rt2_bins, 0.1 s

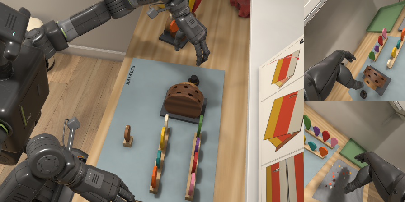R 466 -303 289, 0 0 -100, 100 0 0, 96, tips 15 -12 123, 21 106 124, 4 106 125, -13 107 122, -28 104 102. L 602 205 319, 0 0 -100, -86 51 0, 79, tips 15 0 124, 24 -94 125, 6 -94 125, -10 -40 66, -22 -39 60. Base. Camera 634 -600 1073, -12 61 -78, 98 19 0

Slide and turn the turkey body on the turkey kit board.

0 128 128 128 128 128 128 0 128 128 128 128 128 128 128 128 128 128 128 128 128 128 128 128 128 121 127 128 113 44 128 128 128 128 128 128 128 128 128 128 128 128 128 128 128 128 128 128
